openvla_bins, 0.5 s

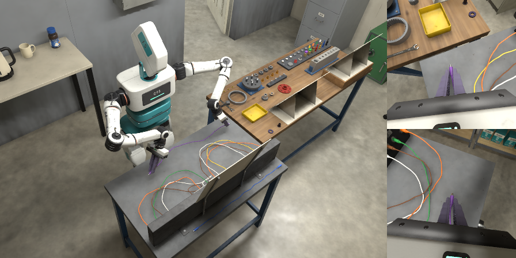R -252 249 1995, -29 88 37, -81 -43 40, 10. L 226 -36 2283, 40 46 79, 44 66 -61, 10. Base. Camera 1716, 4 -67 -74

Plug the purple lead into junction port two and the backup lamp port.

202 116 119 130 96 67 1 138 156 77 120 175 179 0 128 128 128
